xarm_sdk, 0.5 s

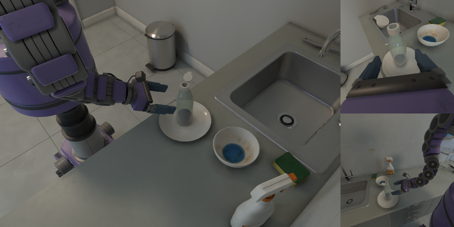R 428 186 926, 49 73 -47, 83 -55 1, 92. Camera 824 -214 1556, -43 45 -78, 76 65 -4
arm.set_servo_cartesian([428.4, 186.3, 926.4, 178.7, -61.9, 57.6])
arm.set_gripper_position(836)

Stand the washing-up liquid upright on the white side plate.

arm.set_servo_cartesian([424.1, 177.1, 939.4, 178.6, -62.1, 58.1])
